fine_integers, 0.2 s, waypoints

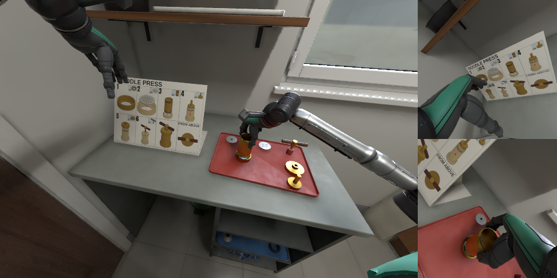R 547 -272 102, 1 0 -100, 100 -1 1, 48, tips 16 14 124, 24 77 125, 7 77 125, -10 43 56, -22 42 51. L 589 138 318, 0 0 -100, -100 0 0, 96, tips 15 12 123, 21 -106 124, 4 -106 125, -13 -107 122, -28 -104 102. Base. Camera 161 -19 451, 76 -18 -63, -21 -98 3
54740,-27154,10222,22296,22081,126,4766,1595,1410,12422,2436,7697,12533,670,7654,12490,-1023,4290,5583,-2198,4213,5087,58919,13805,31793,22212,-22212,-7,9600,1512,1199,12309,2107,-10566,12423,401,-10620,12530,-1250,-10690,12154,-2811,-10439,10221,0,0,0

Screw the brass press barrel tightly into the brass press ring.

54762,-27156,9780,22381,22154,188,3356,1965,5406,11144,2164,5530,12032,606,5584,11794,-965,4167,5596,-2157,4212,5076,58907,13799,31804,22214,-22212,0,9600,1512,1199,12309,2107,-10566,12423,401,-10620,12530,-1250,-10690,12154,-2811,-10439,10221,7,10,5
